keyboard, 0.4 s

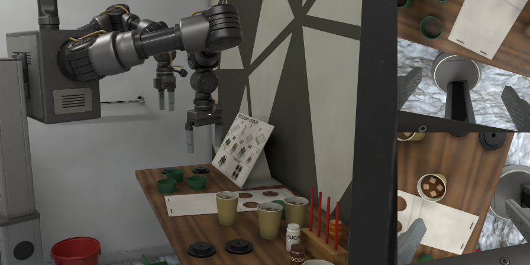R 15 326 1404, 0 100 0, -75 0 -67, 110. L -128 240 1702, 1 100 -9, 37 -9 -92, 110. Base. Camera 614, 0 20 98, 100 1 0

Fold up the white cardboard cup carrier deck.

L> d15 f32 w39 i1 q37 j3
